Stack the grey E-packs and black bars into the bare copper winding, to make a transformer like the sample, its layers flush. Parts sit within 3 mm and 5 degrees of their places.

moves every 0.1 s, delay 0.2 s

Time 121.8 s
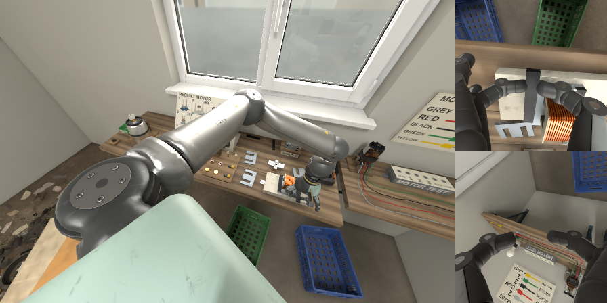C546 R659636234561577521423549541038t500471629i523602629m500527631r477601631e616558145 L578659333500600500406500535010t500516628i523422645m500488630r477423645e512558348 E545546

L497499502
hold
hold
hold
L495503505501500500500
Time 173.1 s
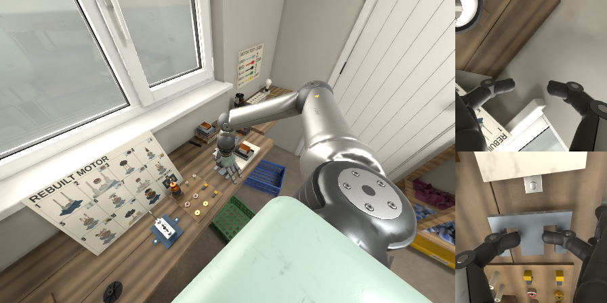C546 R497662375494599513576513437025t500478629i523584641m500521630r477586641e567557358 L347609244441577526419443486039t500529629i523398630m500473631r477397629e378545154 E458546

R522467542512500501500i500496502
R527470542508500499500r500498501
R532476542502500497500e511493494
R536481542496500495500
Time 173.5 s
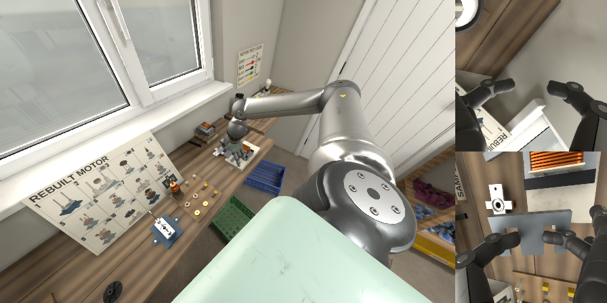C546 R504647394489593535576531443025t500478629i523579644m500521630r477582644e580554352 L347609244441577526419443486039t500529629i523398630m500473631r477397629e377545154 E458546

R539491538489499494500
R541502534483499494500
R536514526481499496500
R531523520482500497500e459500517
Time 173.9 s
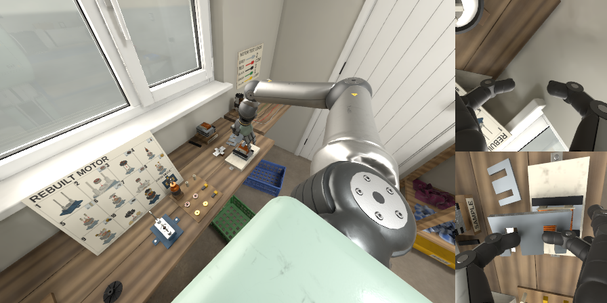C546 R520640412495596529578522442025t500478629i523578645m500521630r477580644e582552351 L347609244441577526419443486039t500529629i523398630m500473631r477397629e377545154 E458546

R523525514487500498500e460503515
R514521510493500499500
R508521503496500499500
R503520500
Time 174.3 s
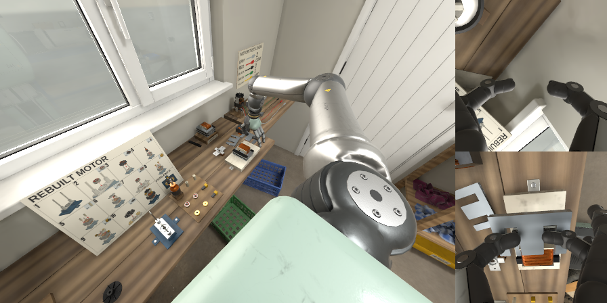C546 R533649421499600503580503440025t500478629i523578645m500521630r477580644e567552357 L347609244441577526419443486039t500529629i523398630m500473631r477397629e377545154 E458546

R501513499
hold
hold
hold
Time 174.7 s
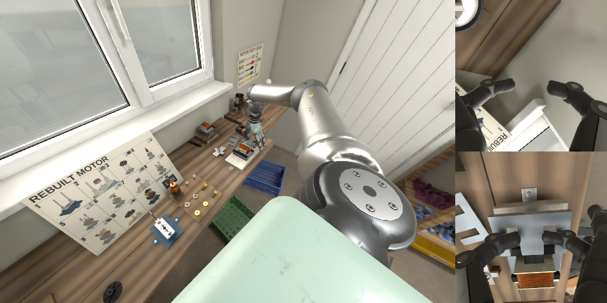C546 R535658423500600499580500440025t500478629i523578645m500521630r477580644e561557359 L347609244441577526419443486039t500529629i523398630m500473631r477397629e377545154 E458546

hold
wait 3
R497501494502500500500
R495503489
R494502489
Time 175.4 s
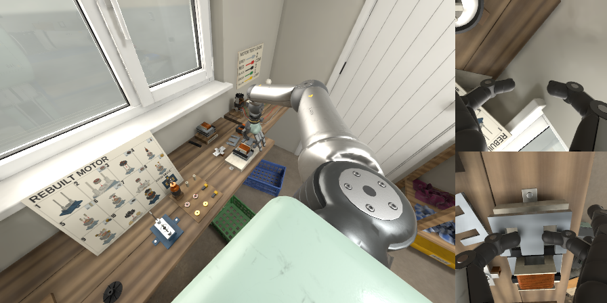C546 R535658423500600500580500440025t500478629i523578645m500521630r477580644e561557359 L347609244441577526419443486039t500529629i523398630m500473631r477397629e377545154 E458546

R494500490501500500500
R493499489
R492498489
R492498488
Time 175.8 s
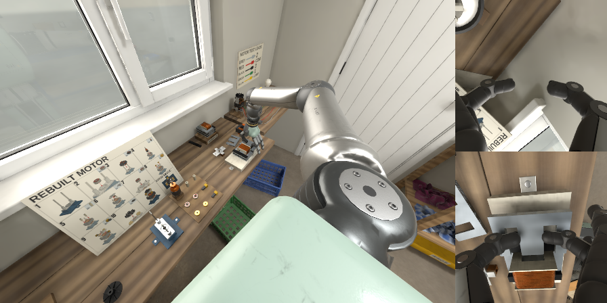C546 R532660418500600502580501440025t500478629i523578645m500521630r477580644e566557358 L347609244441577526419443486039t500529629i523398630m500473631r477397629e377545154 E458546

R493498488
R495499492
R497500495
hold
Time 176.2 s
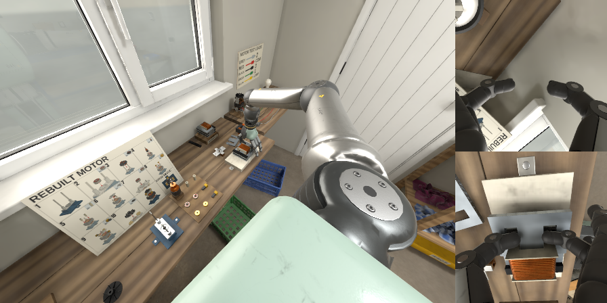C546 R529660414500600502580501440025t500478629i523578645m500521630r477580644e568556357 L347609244441577526419443486039t500529629i523398630m500473631r477397629e377545154 E458546

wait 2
R500499499t500507497m500488494
Rt500500499m500499500
Rt500499500m500501500
Rt500499500
Rt500498500m500502500
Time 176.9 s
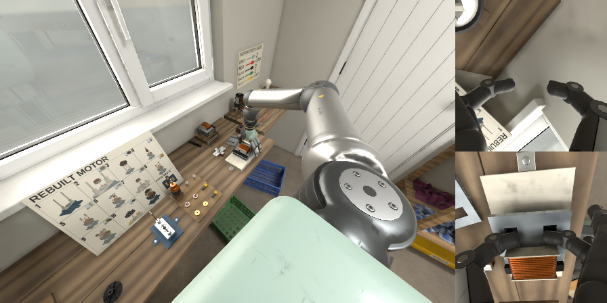C546 R528661413500600502580501440026t500477629i523578645m500521630r477580644e568557357 L347609244441577526419443486039t500529629i523398630m500473631r477397629e377545154 E458546

R501499499t500497500i500509495m500502500r500508495
Ri500514492r500513492
Ri500514492r500514492
R501496499t500497500i500512492m500503500r500513491
R502492500t500496500i500510493m500504500r500510492
R506490507t500497500i500508494r500507494
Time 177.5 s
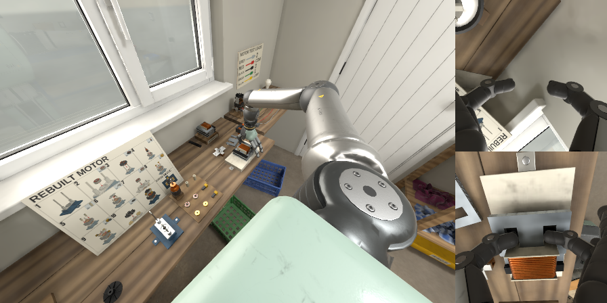C546 R528661413500600502580501440031t500475629i523589639m500523630r477591638e568557357 L347609244441577526419443486039t500529629i523398630m500473631r477397629e377545154 E458546

R515492517499501500500i500506496r500505496
R517501520498502500500i500504496
R512512515
R506514507
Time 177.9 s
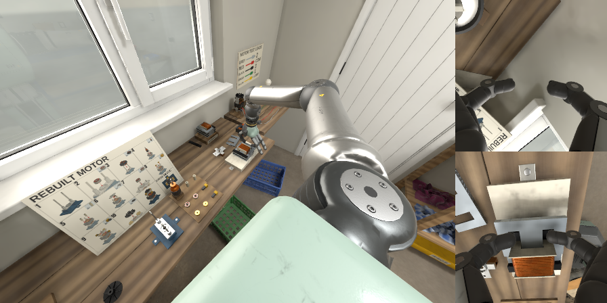C546 R532658417500600501579501439037t500472629i523600631m500526630r477601630e567556358 L347609244441577526419443486039t500529629i523398630m500473631r477397629e377545154 E458546

R501508499i500504496
R496502492i500504496
R492500487i500504496
R491499487i500504496
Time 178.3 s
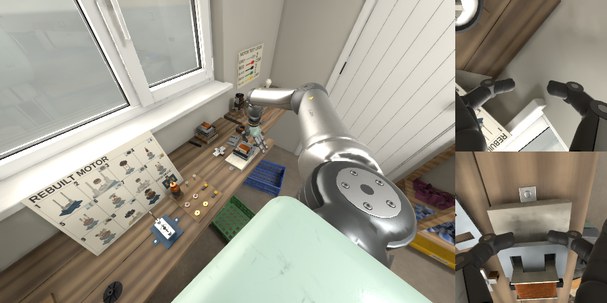C546 R535663421500600500579500439038t500471629i523599633m500527630r477603629e563559359 L347609244441577526419443486039t500529629i523398630m500473631r477397629e377545154 E458546

R493499489i500504496
R496499493i500504496
R498499496
hold
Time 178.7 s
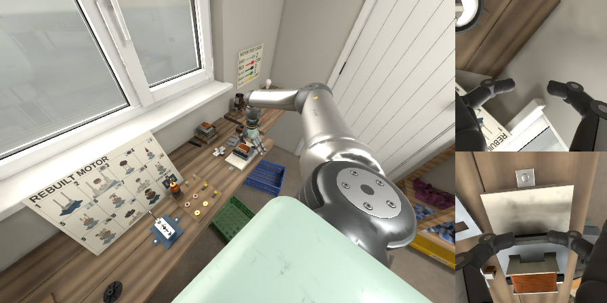C546 R531663417500600500579500438038t500471629i523599633m500527630r477603629e565558358 L347609244441577526419443486039t500529629i523398630m500473631r477397629e377545154 E458546

hold
R503490502i500504496m500500501
R503481505501500500500
R495474502507501502500
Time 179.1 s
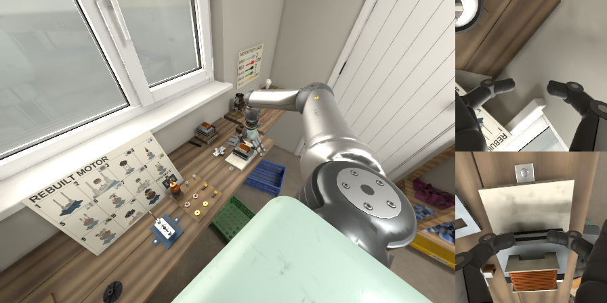C546 R531663416500600500579500438038t500471629i523598633m500527630r477603629e566558358 L347609244441577526419443486039t500529629i523398630m500473631r477397629e377545154 E458546

R484470497514503503500
R474467492520505505500i500504496
R466466487524507507500
R463471479523508509500
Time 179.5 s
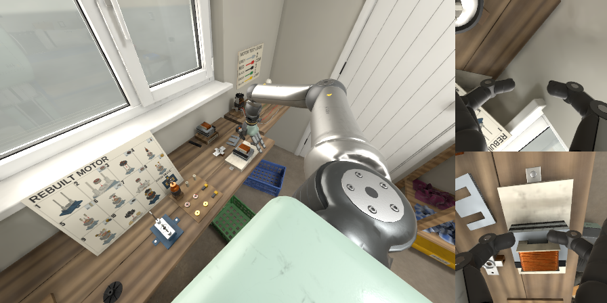C546 R528653417498599511577509437038t500471629i523598633m500527631r477603629e574555355 L347609244441577526419443486039t500529629i523398630m500473631r477397629e378545154 E458546

R463477470521508511500
R470483461518508512500i500506494
R480488456515507511500
R489493461512506509500i500504496
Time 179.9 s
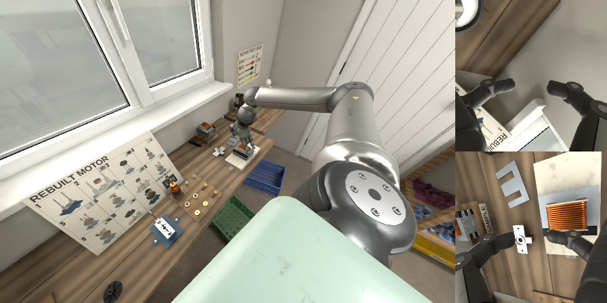C546 R512640409489589544566540437038t500471629i523598633m500527631r477603629e586555349 L347609244441577526419443486039t500529629i523398630m500473631r477397629e377545154 E458546

R495497472509504506500i500504496
R498499485
R500500495501500501500i500504496
hold
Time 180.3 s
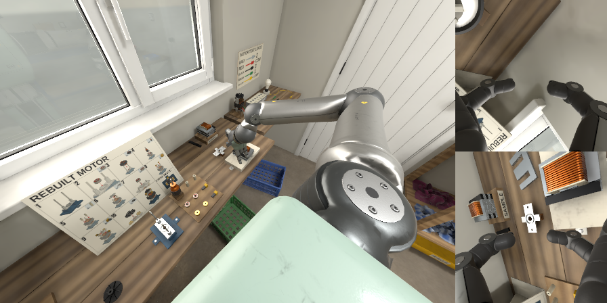C546 R506636394482577561554560440038t500471629i523598633m500527631r477603629e591557346 L347609244441577526419443486039t500529629i523398630m500473631r477397629e377545155 E458546

hold
hold
Ri500504496
hold
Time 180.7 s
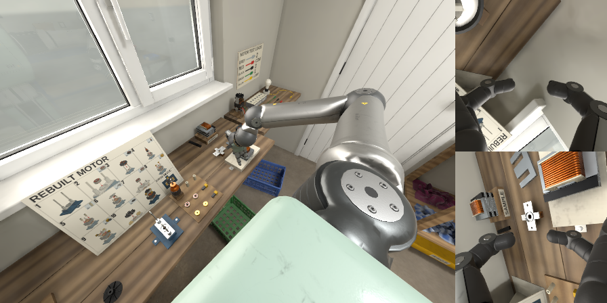C546 R506637392482576562553561441038t500471629i523598633m500527631r477603629e592557346 L347609244441577526419443486039t500529629i523398630m500473631r477397629e377545154 E458546

hold
Ri500506494
hold
Ri500504496
Ri500504496
B498498498
Ri500504496 B494490491
R502499500 B488479482
B482469473
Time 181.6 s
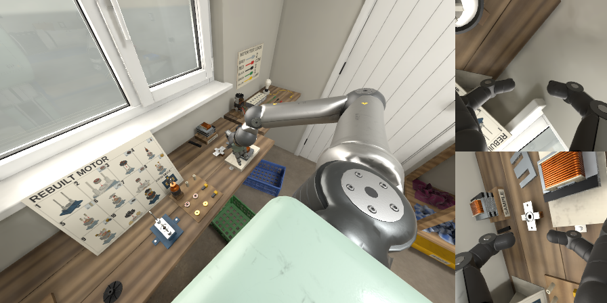C546 R506637392482577562553560441038t500471629i523598633m500527631r477603629e592557346 L347609244442577526419443486039t500529629i523398630m500473631r477397629e378545154 E458546

B475460465
Ri500504496 B471454459
B468450456
B467448453
